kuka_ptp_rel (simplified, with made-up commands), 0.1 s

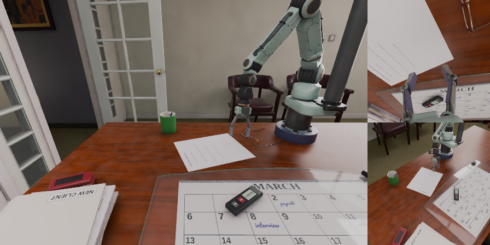R joints -45 36 -35 126 -30 12 -67, 302 149 88, 9 20 -98, -99 -5 -10, 52. Camera 482 758 397, 6 -92 -40, -100 -5 -2

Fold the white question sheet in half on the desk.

PTP_REL {A1 -0.04, A2 1.51, A3 -0.51, A4 -0.39, A5 0.96, A6 0.59, A7 -3.86}
